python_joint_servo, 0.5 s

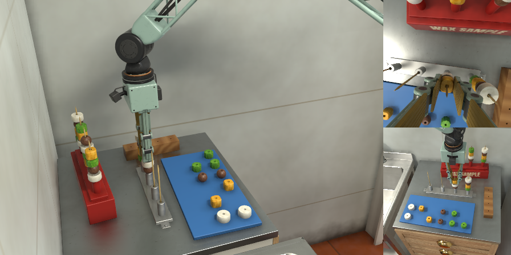R joints -57 51 84 0 46 -33, 518 753 1027, 0 -1 -100, 100 1 0, 28. Torso joints 255. Camera -581 931 1689, 85 -25 -47, -30 -95 -3
arm.servo_j([-0.995, 0.882, 1.459, 0.000, 0.808, -0.582])
arm.gripper.move(0.028)
torso.move(0.255)

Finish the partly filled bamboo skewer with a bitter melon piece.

arm.servo_j([-0.994, 0.881, 1.469, 0.005, 0.791, -0.587])
arm.gripper.move(0.039)
